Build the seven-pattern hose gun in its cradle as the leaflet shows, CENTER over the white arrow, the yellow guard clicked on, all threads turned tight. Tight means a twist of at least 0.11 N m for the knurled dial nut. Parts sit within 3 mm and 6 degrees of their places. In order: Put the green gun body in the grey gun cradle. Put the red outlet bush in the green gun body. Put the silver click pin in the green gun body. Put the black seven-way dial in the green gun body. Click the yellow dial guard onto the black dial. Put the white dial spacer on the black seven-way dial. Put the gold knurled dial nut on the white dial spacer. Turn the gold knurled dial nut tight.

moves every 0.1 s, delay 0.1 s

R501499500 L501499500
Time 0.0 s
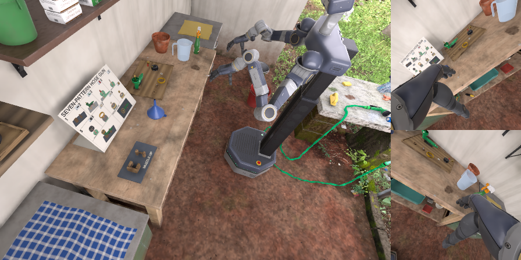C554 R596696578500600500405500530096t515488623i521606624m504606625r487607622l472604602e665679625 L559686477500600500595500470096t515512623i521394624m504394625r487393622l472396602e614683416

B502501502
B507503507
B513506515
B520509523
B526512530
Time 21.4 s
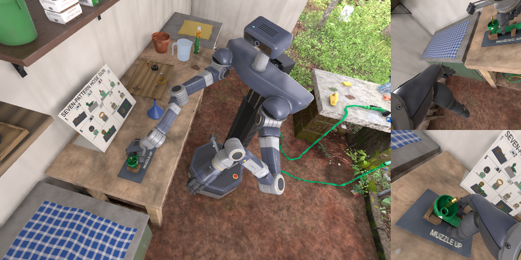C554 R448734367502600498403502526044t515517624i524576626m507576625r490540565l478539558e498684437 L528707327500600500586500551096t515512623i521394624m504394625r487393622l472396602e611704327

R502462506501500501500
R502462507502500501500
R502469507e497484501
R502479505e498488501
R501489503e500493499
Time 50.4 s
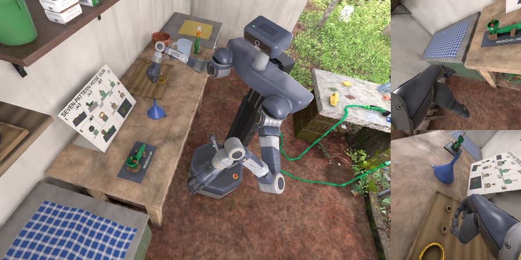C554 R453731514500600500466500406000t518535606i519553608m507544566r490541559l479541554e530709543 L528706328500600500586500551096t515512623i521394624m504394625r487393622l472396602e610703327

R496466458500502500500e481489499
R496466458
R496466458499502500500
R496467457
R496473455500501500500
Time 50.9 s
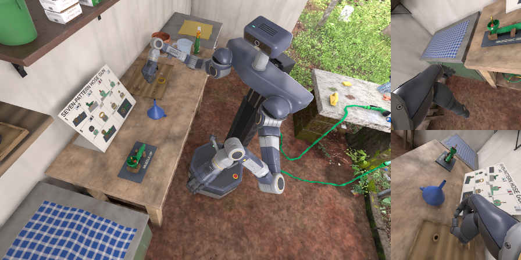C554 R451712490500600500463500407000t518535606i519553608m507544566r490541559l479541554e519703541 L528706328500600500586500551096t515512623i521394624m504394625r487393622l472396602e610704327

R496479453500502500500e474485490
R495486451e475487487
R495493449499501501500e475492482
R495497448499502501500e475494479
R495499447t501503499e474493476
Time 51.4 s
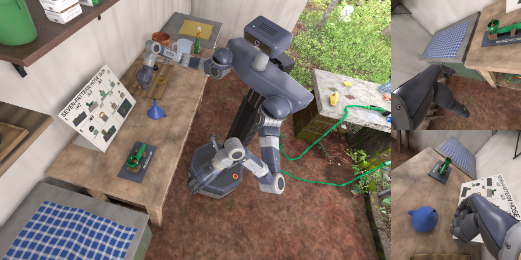C554 R449704460500600500460500408000t518535606i519553608m507544566r490541559l479541554e501695531 L528707328500600500586500551096t515512623i521394624m504394625r487393622l472396602e610704327

R495500447500501500500e474492473
R495500447500502500500i501495497r499501499e474490470
R495501447500502501500t501504498m500501499l500500499
R495501447499502501500t501505498i501494497m500501498r500501498l500501498
R494501447t501506497i501494496m500501498r500501498
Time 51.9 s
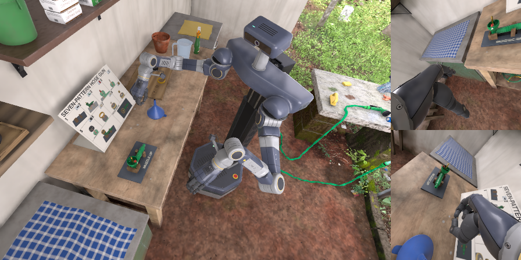C554 R447705433500600501458501409000t518535606i520553608m507545566r490542559l479541553e491690518 L528707328500600500586500551096t515512623i521394624m504394625r487393622l472396602e610704327

R494501447500501501500i501493496m500500498r500501498
R495501447500502501500t500507497l500500499e484488461
R495501447e486486458
R494501447499502501500e489487456
R495501447
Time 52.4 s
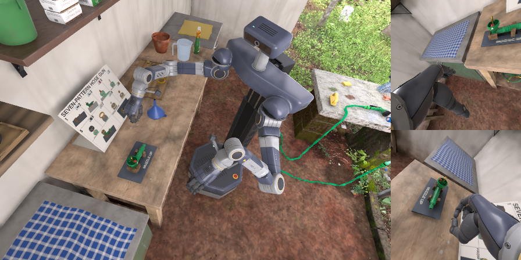C554 R444706399500600500455500411000t518535606i520553609m507545563r490543556l478542551e481683490 L528707328500600500586500551096t515512623i521394624m504394625r487393622l472396602e610704327

R494501448500502501500
R494501448
R494501448499502501500
R494501448499502501500
R495504453
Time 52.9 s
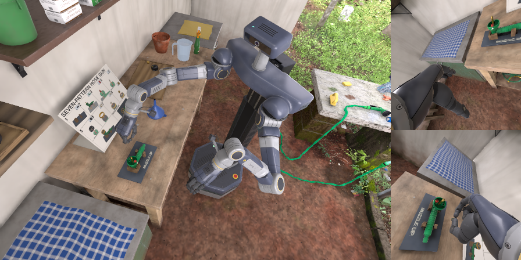C554 R442706372500600500452500412000t518535606i520553609m507545563r490543556l478542551e482678468 L528707328500600500586500551096t515512623i521394624m504394625r487393622l472396602e610704327

R496508461500501501500
R497517476
R498525490
R498526500e502509498
R499520503t501504498i500495496
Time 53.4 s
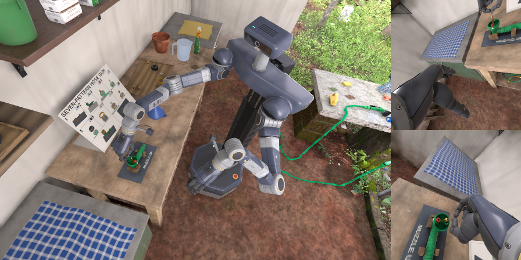C554 R441715356500600501451501413000t518535606i520553609m507545563r490543556l478542551e490676447 L528707327500600500586500551096t515512623i521394624m504394625r487393622l472396602e611704327

R500511503499500500500t501503499i500497497m500500501l500500501
R501503502m500500502r500500501
Rt500503499r500499502l501499502
Rm500499502r500499502
hold
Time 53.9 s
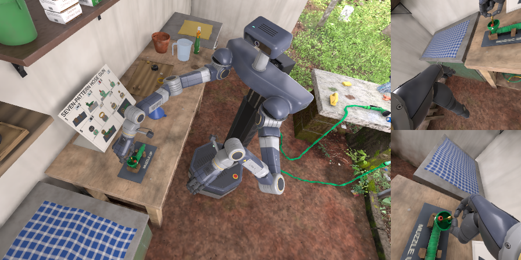C554 R441720356500600500451500413000t519534607i520553608m507545565r490542558l478541553e489678448 L528707327500600500586500551096t515512623i521394624m504394625r487393622l472396602e611704327

hold
R501500503
hold
R501499503
hold
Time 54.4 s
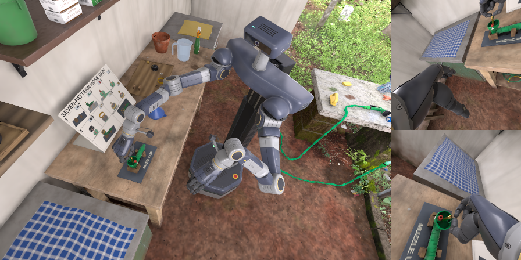C554 R441720357500600500451500413000t519534607i520553608m507544566r490542559l479541553e489678449 L528707327500600500586500551096t515512623i521394624m504394625r487393622l472396602e611704327

hold
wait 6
R501505502
R501509502t500504498i500498499m500500501r500500501l500500501
R501509502
R501505502
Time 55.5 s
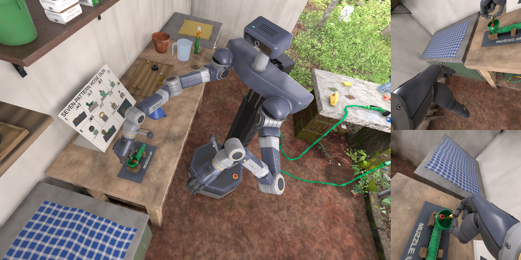C554 R441723357500600500451500413000t519535607i519553608m507544567r490542559l478541554e489679449 L528707327500600500586500551096t515512623i521394624m504394625r487393622l472396602e611704327

R501503502
R501502501
R501502501
R501502502
hold
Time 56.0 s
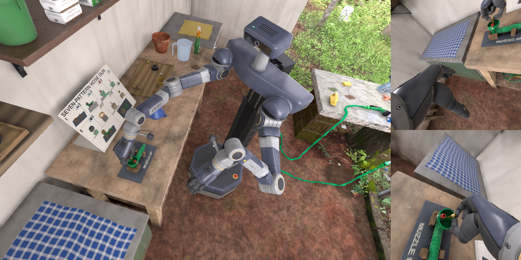C554 R441725357500600500451500413000t518535607i519553608m507544567r490542560l478541554e489681449 L528707327500600500586500551096t515512623i521394624m504394625r487393622l472396602e611704327

hold
hold
R501502501
R501504501t500502499i500498499
Rt500501500i500499500
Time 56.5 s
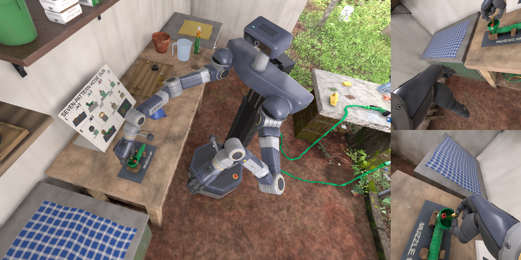C554 R441726357500600500451500413000t518535607i519553608m507544567r490542560l478541554e489681449 L528707327500600500586500551096t515512623i521394624m504394625r487393622l472396602e611704327

R501500502t500499500i500501500
Rt500498500i500502500
Rt500496500i500504500
Rt500494500i499509500m500500502r500499502l500500501
Rt500498500m500500504r500500502l501499503
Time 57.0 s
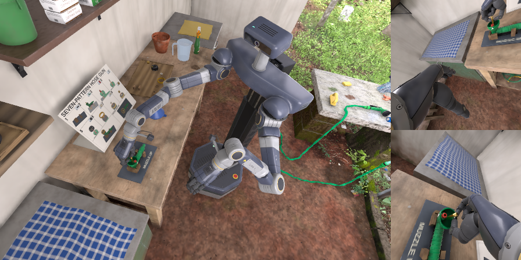C554 R441726357500600500451500413003t518532607i519556608m507544567r490542560l478541554e489681449 L528707327500600500586500551096t515512623i521394624m504394625r487393622l472396602e611704327

Rt499500500m500500505r500500502l501498503
R501498502m500500504r500500502l501499503
R501493502m500500503r500500502l500500502
R501486502r500500502
R501477501r500500502l500500501
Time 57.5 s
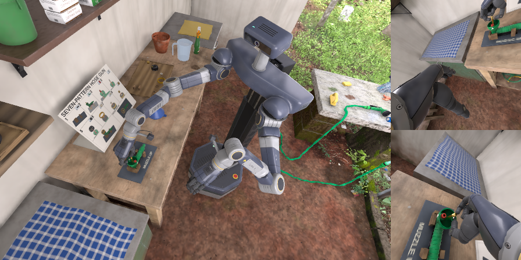C554 R441724357500600500451500413007t518531607i518563608m507543573r490541564l479539558e489681449 L528707327500600500586500551096t515512623i521394624m504394625r487393622l472396602e611704327

R501471501
R502469502r500499501
R501471502r500499501
R501478502
R501486502
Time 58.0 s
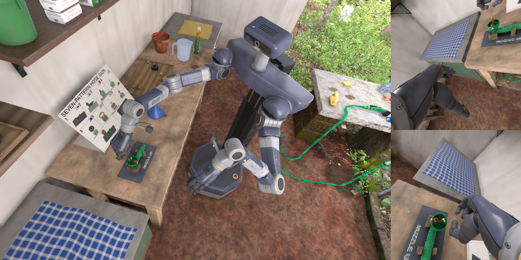C554 R441709357500600500451500413007t518531607i518563608m507544574r490540566l479539559e489674448 L528707327500600500586500551096t515512623i521394624m504394625r487393622l472396602e611704327

R500493502
hold
hold
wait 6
Rt500498504i499504505m499500504
Rt500488513i499516514m499503520
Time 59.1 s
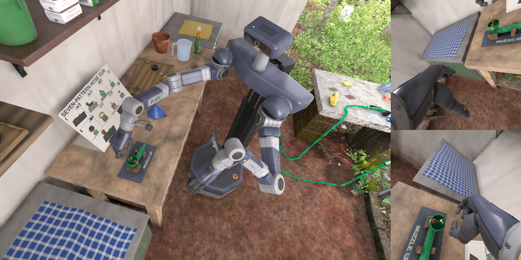C554 R441707357500600500451500413008t518531607i518563608m507543574r490540566l479539559e489672447 L528707327500600500586500551096t515512623i521394624m504394625r487393622l472396602e611704327

Rt501475517i502531516m498524541
Rt501465512i505533509m499547543
Rt498471503i506523501m500550527
Rt497484498m502538508
Rt497493498i502504499m502520500
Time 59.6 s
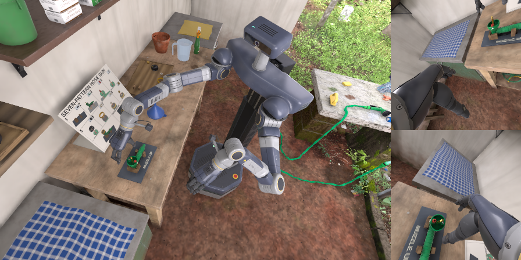C554 R441707357500600500451500413091t517492624i522604625m505593626r490540566l479539559e489672447 L528707327500600500586500551096t515512623i521394624m504394625r487393622l472396602e611704327

Rm501509500
hold
hold
R502499513500504500500t500510502i500489502m500493500
R502498527500508500500i500485502m500488500e487507532
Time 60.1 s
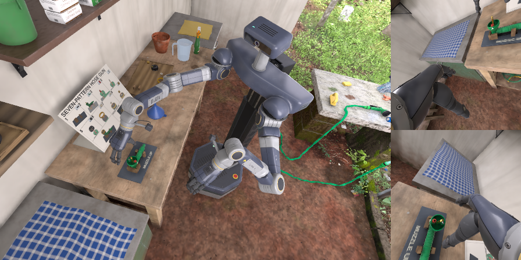C554 R441707357500600500450500413096t515488623i524605624m506606626r490540566l479539559e489672447 L528707327500600500586500551096t515512623i521394624m504394625r487393622l472396602e611704327

R502498541500511500500t500508501i500493501m500489500e484507544
R504498550500514500500t500505500i500497500m500496500
R504498554499515499500t500504500i500498500m500496500
R504498554500516499500t500504500
R504497554501516499500t500502500i500502499m500499499
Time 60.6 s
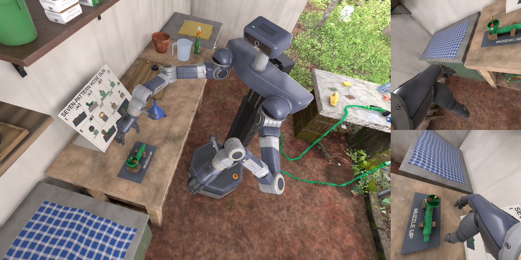C554 R441706382500600499431499428077t515500625i524592626m506593626r490540566l479539559e481677471 L528706328500600500586500551096t515512623i521394624m504394625r487393622l472396602e611704327

R504497554500516499500t500506501i500499500m500498500r500500499l500500499e501504543
R503498554500516500500t500501500i500501500m500499500r499500500l500500501e503502541
R503498555501516500500t500505500i500498500m500497500r500500499l501500500e505503537
R503498554501516499500t500499500i500500499m500499500r500500501l500500501e507504535
R503497554500515499500t500504500i500497500m500497500r500500499l500500499e509503533
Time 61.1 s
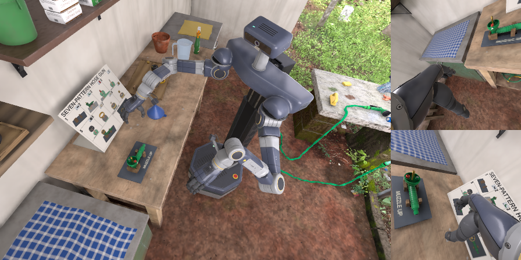C554 R442705411499600500412499453070t515506625i524592626m506590625r490540565l479539559e481680495 L528707328500600500586500551096t515512623i521394624m504394625r487393622l472396602e611704327

R503497554500515499500t500497499i500499500m500501500r500500501l500500501e511502533
R503497554501516499500i500500501m500502500
R503498554501516500500t500496500i500501500
R504498553500516500500
R504498553500516499500e517502528
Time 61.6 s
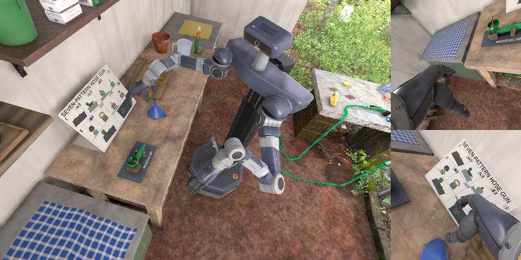C554 R442704441499600499402499481074t515502624i524591626m506591625r490540566l479539560e487683515 L528707328500600500586500551096t515512623i521394624m504394625r487393622l472396602e611704327

R503499554501516499500e519500529
R503499554501515500500e521503527
R504501553500515500500e522506524
R504504552500516500500e523506523
R503506552501516500500e523506521
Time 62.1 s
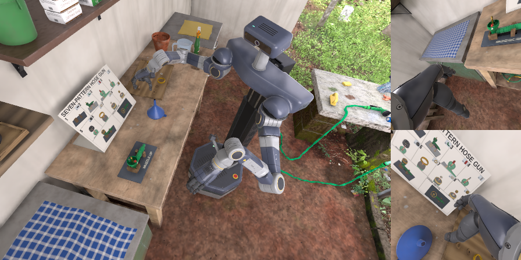C554 R442705471500600499401500512074t515502625i524591626m506591625r490540566l479539560e499685532 L528707328500600500586500551096t515512623i521394624m504394625r487393622l472396602e611704327

R503509552501516500500e525507520
R504512551500516500500
R504513551500515500500
R504513551501515499500
R504513551501516499500e523506511
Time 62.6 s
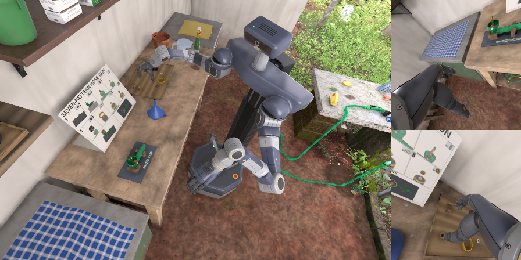C554 R443711500500600499409500541074t515502625i524591626m506591625r490540566l479539560e513691543 L528706328500600500586500551096t515512623i521394624m504394625r487393622l472396602e610704327

R504513551500516500500e523505510
R504512551500516501500e522507508
R504513551500516500500e519507506
R504513551501516500500e516505505
R503513551501516500500e514504504
